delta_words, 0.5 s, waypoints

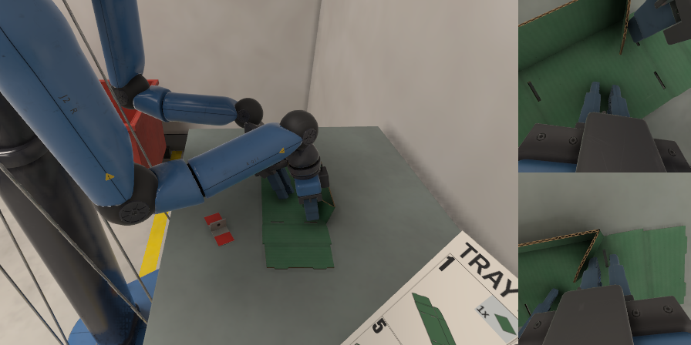R 136 504 512, 24 97 0, 1 0 -100, 16. L 81 524 603, 45 82 -36, -63 0 -78, 16. Base. Camera 544, 2 61 79, 100 -3 0

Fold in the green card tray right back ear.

R right 12 down 6 away 19 ccw 1 tipright 3 open 1 L right 2 down 9 away 1 tipleft 1 open 1 B500500500
